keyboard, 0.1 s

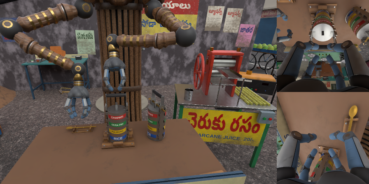R -366 502 868, 0 93 -36, 67 26 70, 67, tips 0 -42 179, 44 0 179, 0 44 179, -44 0 179. L -134 328 883, 6 91 -42, 63 29 72, 48, tips 0 34 178, 33 0 178, -1 -33 178, -33 -1 178. Base. Camera 680, 0 37 93, 100 0 0

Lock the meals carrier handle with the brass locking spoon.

R> x21 thumb 0 2 0 index -4 0 0 middle 0 -4 0 ring 4 0 0 L> d7 r16 s3 e5 l1 z2 thumb 0 0 1
